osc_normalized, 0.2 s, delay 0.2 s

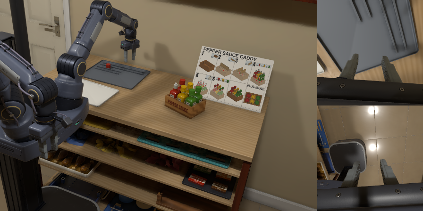R 350 -330 242, 0 0 -100, 0 -100 0, 40. L 97 743 128, 0 -1 -100, 46 89 -1, 46. Base. Camera 984 -1031 962, -30 81 -50, 92 39 7

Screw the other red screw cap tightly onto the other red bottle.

[0.000, 0.000, 0.000, 0.000, 0.000, 0.000, 0.27, -0.179, 0.041, -0.020, -0.002, 0.000, 0.405, 0.16, 0.000, 0.000, 0.000]
